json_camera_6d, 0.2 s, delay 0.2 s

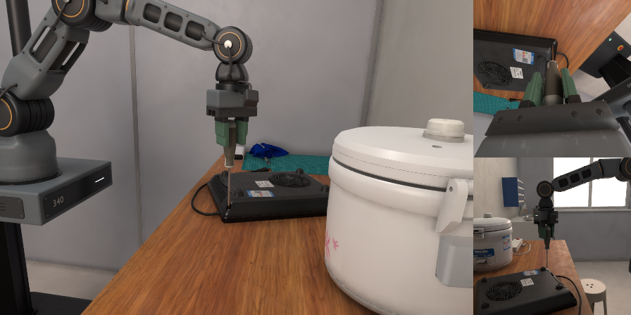R -12 -40 663, -3 97 25, -86 10 -50, 32. Camera 313, 4 -97 -24
{"arm": {"position": [-0.012, -0.040, 0.663], "rotation": [0.512, 0.229, -0.828, -0.858, 0.103, -0.503], "gripper": 0.032}}

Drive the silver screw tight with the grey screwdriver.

{"arm": {"position": [-0.012, -0.035, 0.662], "rotation": [-0.421, 0.220, -0.880, -0.907, -0.129, 0.401], "gripper": 0.000}}
